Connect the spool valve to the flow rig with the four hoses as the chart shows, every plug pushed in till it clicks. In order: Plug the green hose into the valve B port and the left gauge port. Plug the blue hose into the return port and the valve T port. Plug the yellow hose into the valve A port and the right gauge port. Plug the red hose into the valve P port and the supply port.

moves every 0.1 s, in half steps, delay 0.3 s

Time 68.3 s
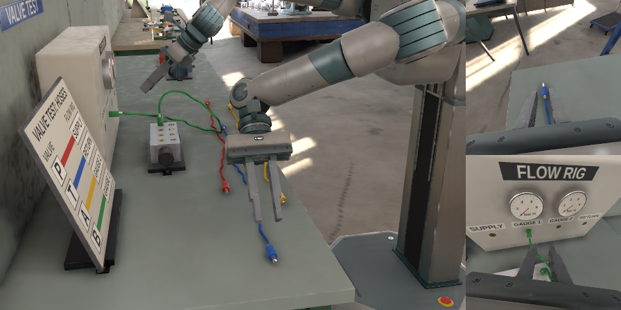C522 R435585591430570516522500598028e513516657 L511616451509571430401500488028e578531471

R589530557501554499500
R589532557501554499500
R589534554501552499500
R589534554501552499500
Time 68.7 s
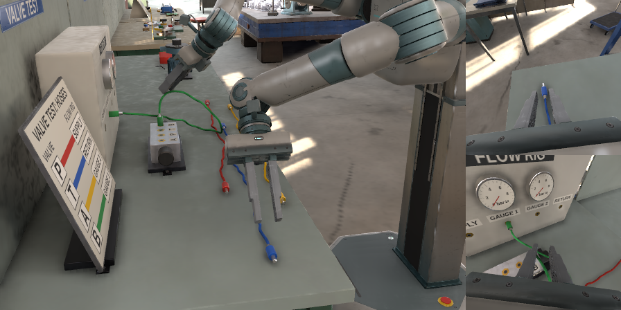C522 R450590601439570536551501586028e515514654 L511616451509571430401500488028e578531471

R588538553501552499500
R585540550500552500500e499528480
R582546547500552500500e502522477
R579552544500552500500e501530479
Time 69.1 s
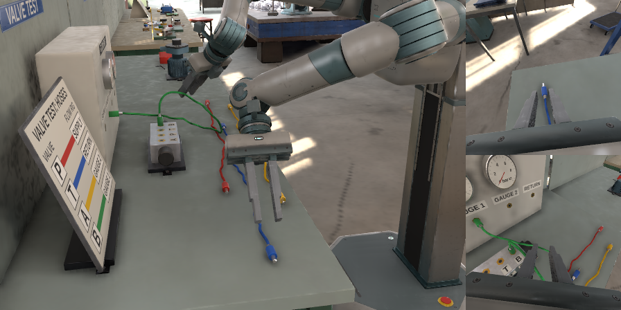C522 R464595609452571552573500568028e514518652 L511616451509571430401500488028e578531471

R576558542500552500500e498542482
R573564539500552497500e499540480
R568564536499548499500e500534483
R563560532500544500500e500536486
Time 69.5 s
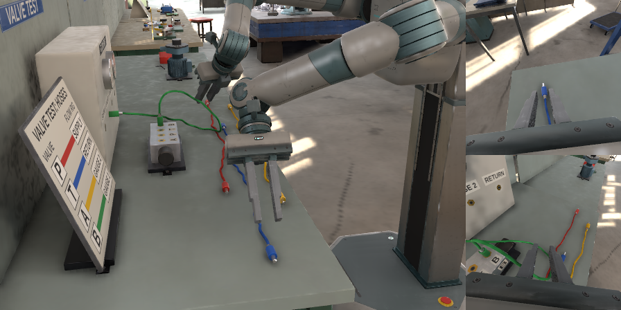C522 R476604616468570563590501544028e514522650 L511616451509571430401500488028e578531471

R553548525500536500500e498534493
R540534519500528500500
R524520512500518500500
hold
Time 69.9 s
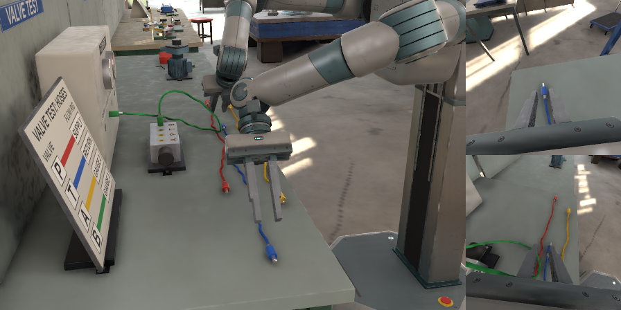C522 R486614621485571569598500521028e514527648 L511616451509571430401500488028e578531471

hold
hold
R503498503
hold
